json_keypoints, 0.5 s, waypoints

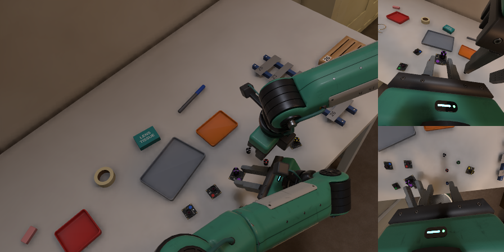R 620 -120 155, 14 -3 -99, 12 -99 4, 42. L 614 -38 122, 82 34 -46, 39 -92 1, 31. Camera 360 204 870, 51 -26 -82, -62 -77 -13
{"right": {"points": [603.7, -116.7, 274.1, 616.3, -89.4, 153.9, 623.4, -150.6, 156.6]}, "left": {"points": [515.9, -78.9, 177.0, 624.0, -61.2, 121.8, 604.3, -14.4, 121.4]}}

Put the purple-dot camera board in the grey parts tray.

{"right": {"points": [587.4, -230.9, 173.5, 641.7, -215.7, 63.2, 622.8, -274.4, 63.1]}, "left": {"points": [636.5, -6.0, 161.3, 740.7, 24.6, 106.2, 721.5, 60.6, 105.1]}}
